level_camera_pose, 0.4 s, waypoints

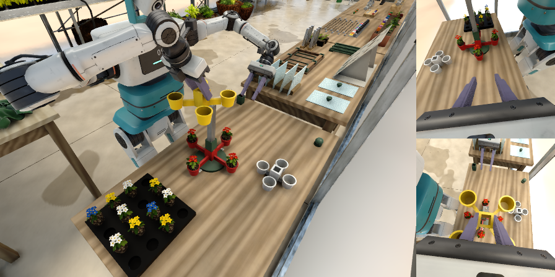R -18 369 601, 32 87 38, 77 0 -64, 39. L 205 574 916, -45 71 -55, -77 0 64, 54. Base. Camera 749, 0 69 72, 100 0 0
R496592400532587538577500436039 L551644479455571445423500564054 B500500500

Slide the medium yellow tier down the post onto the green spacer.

R504596409532587538577500436029
